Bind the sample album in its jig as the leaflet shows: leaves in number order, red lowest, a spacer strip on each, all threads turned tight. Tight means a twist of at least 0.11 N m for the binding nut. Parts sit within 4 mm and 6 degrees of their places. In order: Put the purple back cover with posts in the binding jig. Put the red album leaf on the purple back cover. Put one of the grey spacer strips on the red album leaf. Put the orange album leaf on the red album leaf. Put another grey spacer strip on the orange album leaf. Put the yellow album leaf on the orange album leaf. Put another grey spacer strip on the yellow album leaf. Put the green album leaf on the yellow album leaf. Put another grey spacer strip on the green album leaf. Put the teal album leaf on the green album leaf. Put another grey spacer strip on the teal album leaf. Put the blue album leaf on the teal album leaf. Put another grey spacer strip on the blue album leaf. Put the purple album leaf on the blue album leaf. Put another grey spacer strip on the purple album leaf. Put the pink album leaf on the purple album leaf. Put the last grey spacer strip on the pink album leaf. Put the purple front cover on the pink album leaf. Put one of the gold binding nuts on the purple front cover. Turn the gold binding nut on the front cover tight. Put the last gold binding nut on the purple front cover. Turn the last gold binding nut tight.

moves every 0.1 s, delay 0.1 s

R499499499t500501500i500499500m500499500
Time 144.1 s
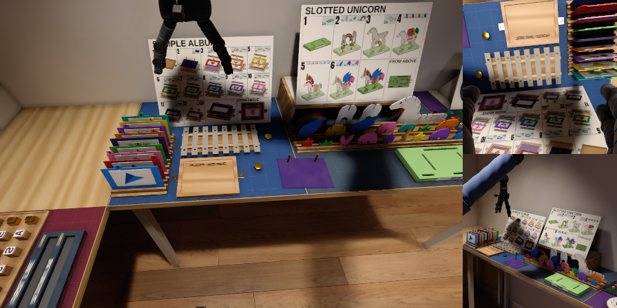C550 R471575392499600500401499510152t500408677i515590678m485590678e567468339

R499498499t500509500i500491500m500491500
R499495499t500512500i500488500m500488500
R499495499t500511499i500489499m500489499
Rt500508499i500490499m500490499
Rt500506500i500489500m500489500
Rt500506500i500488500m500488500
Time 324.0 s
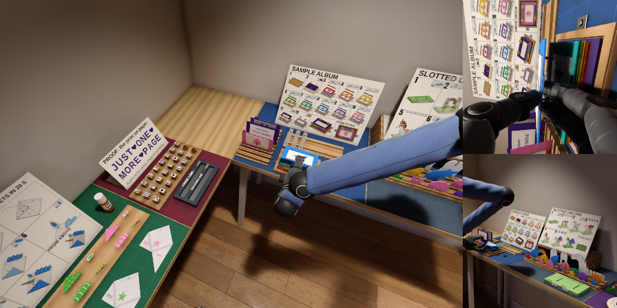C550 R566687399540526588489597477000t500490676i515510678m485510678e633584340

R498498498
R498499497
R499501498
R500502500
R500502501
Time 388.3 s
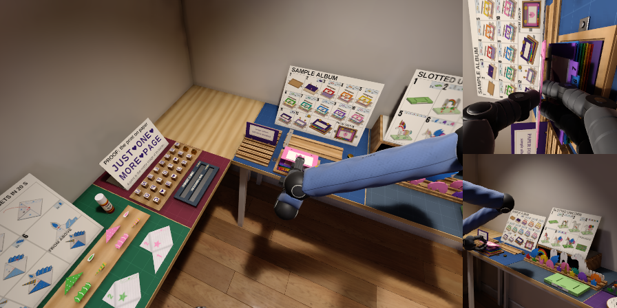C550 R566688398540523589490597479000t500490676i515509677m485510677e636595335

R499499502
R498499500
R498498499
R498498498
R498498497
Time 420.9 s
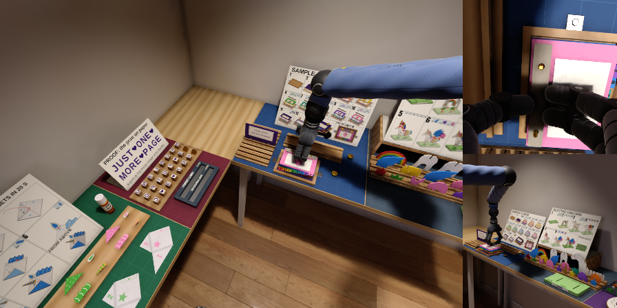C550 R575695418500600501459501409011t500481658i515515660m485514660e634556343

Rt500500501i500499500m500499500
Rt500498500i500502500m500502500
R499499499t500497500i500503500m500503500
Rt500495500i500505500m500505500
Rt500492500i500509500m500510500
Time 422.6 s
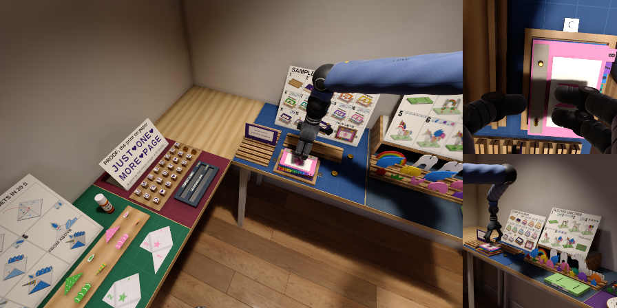C550 R574688418500600501459501409030t500473659i515525660m485525660e635553342

hold
hold
hold
Rt500497503i500503503m500503503
Rt500488511i500516513m500516513
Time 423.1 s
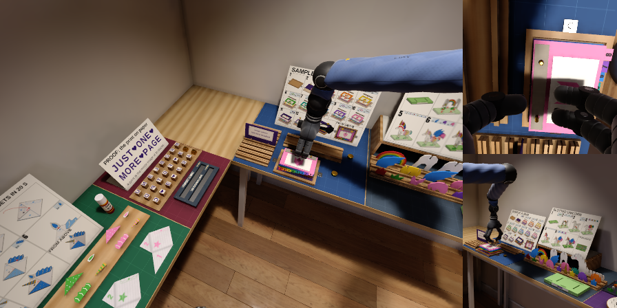C550 R575688418500600500459501409031t500472660i515526661m485526661e635553342

Rt500461520i500540520m500540520
R499498499t500448516i500549515m500549515
Rt500456506i500541505m500542505
Rt500476499
Rt500487496i500514497m500514497
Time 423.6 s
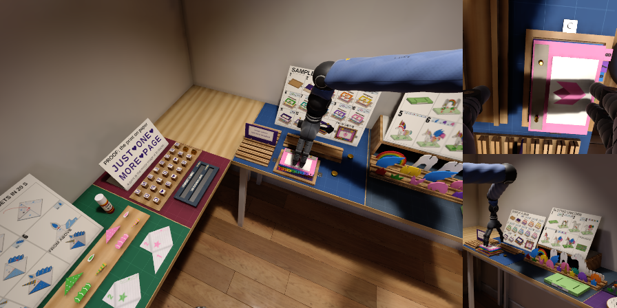C550 R575688418500600500459501409146t500414679i515583680m485583680e635553342

hold
hold
R497495500500506501500t500507500i500492500m500492500
R494491502500513503500t500513500i500488500m500488500
R490486504500521504500t500513500i500489500m500489500
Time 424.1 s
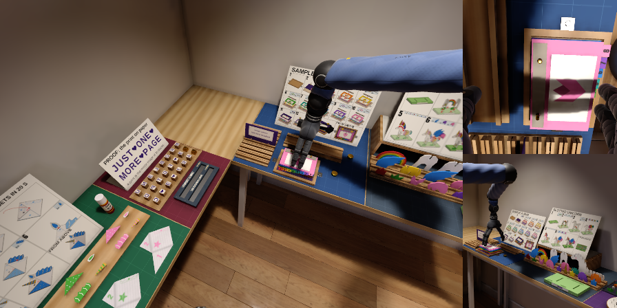C550 R573686418498600501451500413143t500416677i515581679m485582679e636553341

R487482506500528504500t500509499i500490499m500490499
R484480508499533504500t500506500i500489500m500490500
R483480509499535504500t500505500i500489500m500489500e498504502
R482480508499536504500t500506500i500489500m500489500e498502502
R483481508500536503500t500507500i500489500m500489500
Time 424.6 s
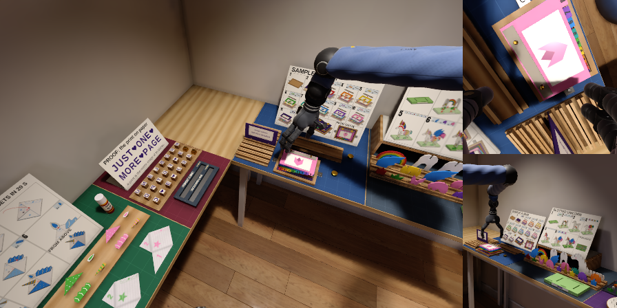C550 R565676423491600503409493458114t500429677i515565678m485565678e637554341

R484482508500535502500t500508500i500489500m500489500
R484485508499534502500t500508500i500489500m500489500
R483485509499534501500t500509500i500488500m500489500e489504508
R482486509499535500500t500509500i500488500m500488500
R482486509500536500500t500509500i500488500m500488500
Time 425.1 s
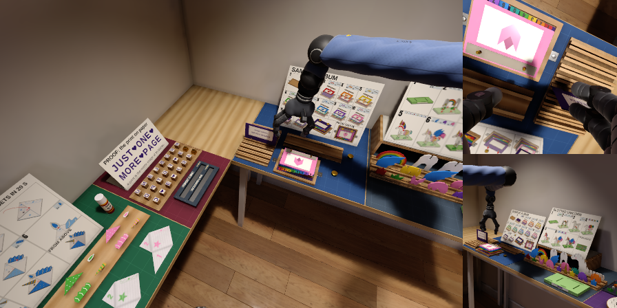C550 R557668429492599507403491524084t500441677i515547678m485548678e632557344

R482488509500537501500t500509500i500488500m500488500
R482490509500537501500t500509500i500488500m500488500
R482492510500536500500t500512500i500487500m500487500
R481493511500535500500t500512500i500487500m500487500
R482495510500534500500t500512500i500487500m500487500
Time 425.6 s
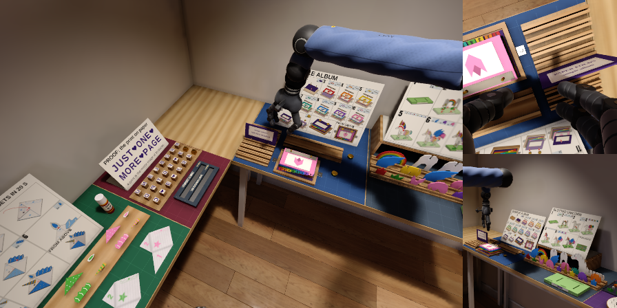C550 R548664435497599510442490581049t500458677i515528678m485529678e623560350

R481497510500534500500t500512500i500487500m500487500
R480498511500535501500t500512500i500493500m500488500
R479499512500536501500t500513500i500494500m500494500
R479501513500536501500t500513500i500496500m500496500
R479503513499533501500t500512500
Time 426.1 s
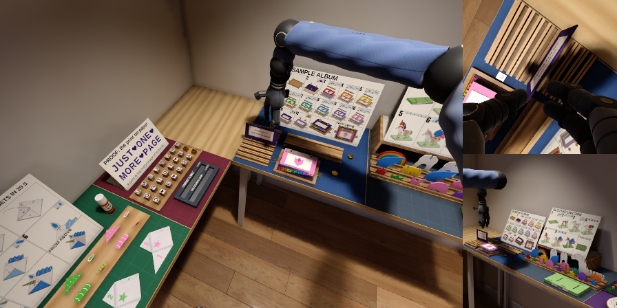C550 R538664442502600509506491599016t500477677i515516679m485515679e609565357

R482504511499530501500t500502499i500496499m500496499
R486503508499523501500t500503500i500499500m500499500
R490502505500515500500t500503500
R494500502500508500500m500501500e483444508
Re486429506
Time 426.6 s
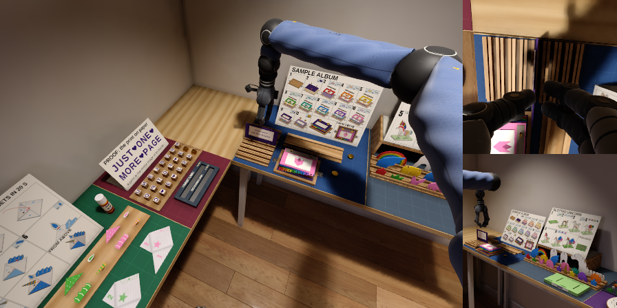C550 R531667446503600505542494590006t500484677i515513678m485513678e598562361

hold
R502498498
hold
hold
hold
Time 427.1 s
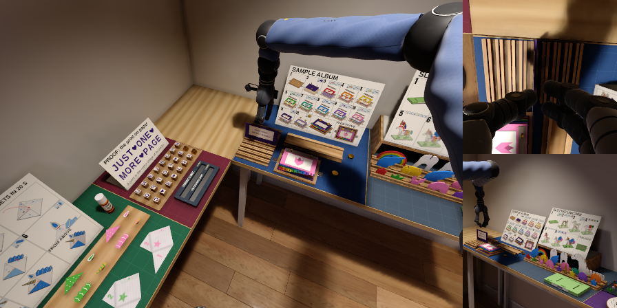C550 R532665447503600506543494590006t500485677i515513679m485514678e596549362

R496503497500499500500
R495507495500498500500
R497511496
R499512498
R499513499
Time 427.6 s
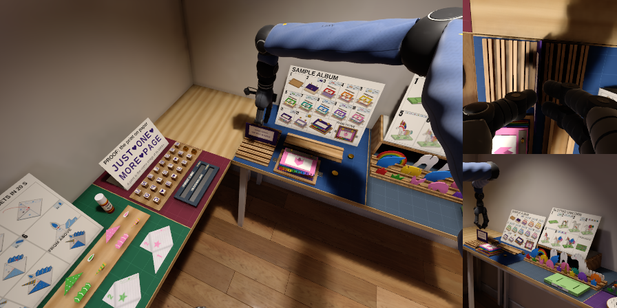C550 R531670445503600505541494591006t500485677i515513679m485514678e596552363

R499512499
R499510498
R499508498
R498507499
R498506499
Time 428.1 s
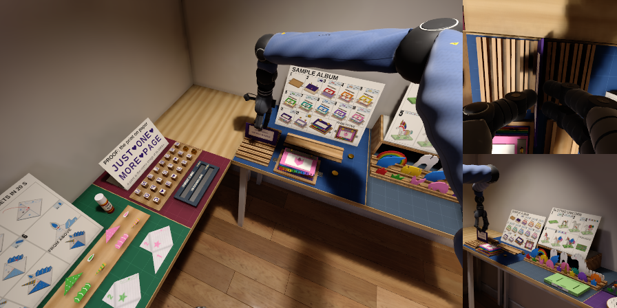C550 R531677445503600505541494591006t500485677i515513679m485514678e595556363

R499503499
hold
hold
Rt500505500i500494500m500495500
hold
Rt500505500i500494500m500494500
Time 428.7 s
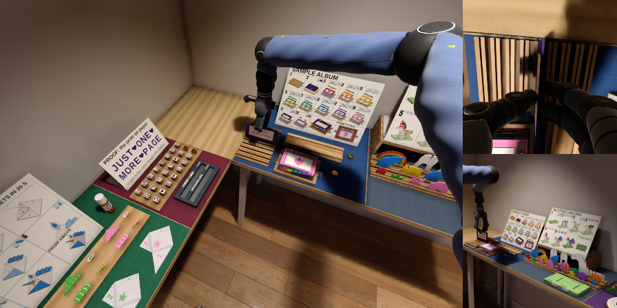C550 R531678445503600506541494591002t500487677i515511679m485512678e595557363

Rt500505498i500496498m500496498
Rt500514493i500489494m500490495
Rt500523487i500482490m500483491
Rt500524486i500480490m500481490
Rt500524486i500480490
Rt500524487m500481491
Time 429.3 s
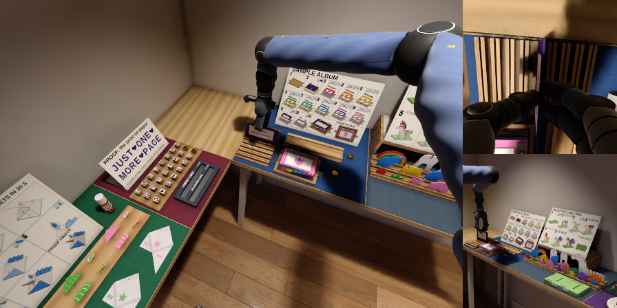C550 R531678445503600506541494591000t500490676i515509678m485509678e595557363

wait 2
R499495499
R499491499
R501483499498499501500
R504476497496496501500
R511472493497489500500e507479497
